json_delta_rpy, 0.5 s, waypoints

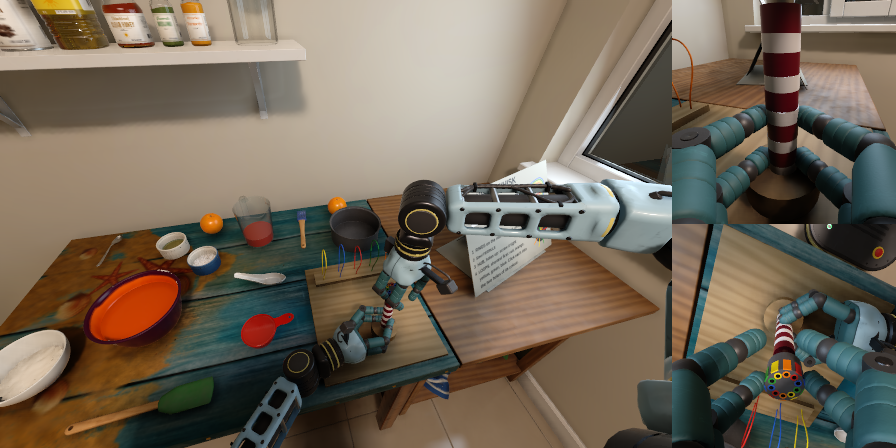R 399 -214 943, 0 0 -100, -40 91 0, 21, tips 19 -20 130, 19 17 129, -19 22 131, -19 -21 130. L 411 -204 818, 31 -95 -2, -95 -31 0, 14, tips 18 14 129, 19 -16 130, -19 -16 130, -19 14 130. Base. Camera 134 -20 1388, 75 -17 -64, -22 -97 0

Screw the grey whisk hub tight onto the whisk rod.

{"right": {"position": {"x": -1.4, "y": 6.4, "z": -0.9}, "rotation": {"roll": 0.0, "pitch": -0.1, "yaw": -21.2}, "grip": 0.00, "thumb": {"thumb_x": -0.8, "thumb_y": 27.7, "thumb_z": -14.6}, "index": {"index_x": 0.0, "index_y": -35.5, "index_z": -23.7}, "middle": {"middle_x": 0.0, "middle_y": -47.2, "middle_z": -33.0}, "ring": {"ring_x": 0.0, "ring_y": 46.4, "ring_z": -33.7}}, "left": {"position": {"x": 0.3, "y": 0.1, "z": -2.7}, "rotation": {"roll": 0.0, "pitch": 0.1, "yaw": 0.5}, "grip": 0.00, "thumb": {"thumb_x": -0.3, "thumb_y": -36.2, "thumb_z": -25.3}, "index": {"index_x": 0.0, "index_y": 51.0, "index_z": -54.0}, "middle": {"middle_x": 0.0, "middle_y": 50.8, "middle_z": -52.2}, "ring": {"ring_x": 0.0, "ring_y": -49.9, "ring_z": -51.9}}, "base": {"forward": 0.0, "left": -0.1, "turn_left": 0.0}}
